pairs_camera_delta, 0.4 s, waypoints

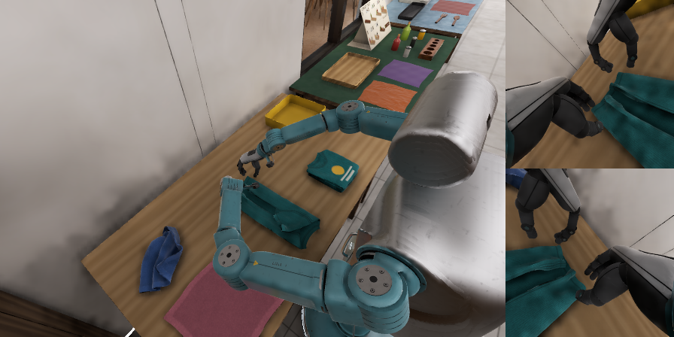R -14 22 1123, 2 71 70, -96 -19 21, 35, tips 16 22 124, 21 72 126, 4 72 126. L -81 108 1055, 12 61 78, 47 66 -59, 34, tips 15 -23 124, 21 -71 125, 5 -71 125. Base. Camera 1719, -7 -66 -75

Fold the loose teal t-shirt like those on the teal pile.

R: position x=-8 y=+16 z=+19 rotation rx=-1.0 ry=+4.2 rz=+2.3 grip=+1 thumb thumb_x=+0 thumb_y=+0 thumb_z=+0 index index_x=+1 index_y=-1 index_z=+0 middle middle_x=+0 middle_y=+0 middle_z=+0 | L: position x=-10 y=+2 z=+33 rotation rx=-1.5 ry=-2.2 rz=-4.9 grip=+1 thumb thumb_x=+0 thumb_y=+0 thumb_z=+0 index index_x=+0 index_y=-1 index_z=+0 middle middle_x=+0 middle_y=+0 middle_z=+0 | base forward=+0 left=+0 turn_left=+0.0
